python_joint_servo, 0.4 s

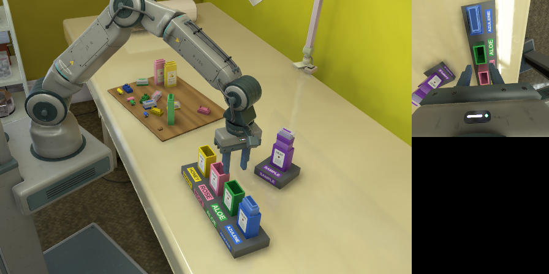R joints 40 38 -37 87 24 63 31, 301 -509 176, 0 0 -100, -92 40 0, 40. Torso joints 513. Base. Camera -377 -1025 886, 59 55 -59, 70 -71 4
arm.servo_j([0.704, 0.662, -0.644, 1.514, 0.426, 1.104, 0.546])
arm.gripper.move(0.040)
torso.move(0.513)
base.move(0.000, 0.000, 0.000)

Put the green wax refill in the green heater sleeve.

arm.servo_j([0.449, 0.512, -0.689, 1.780, 0.378, 0.986, 0.769])
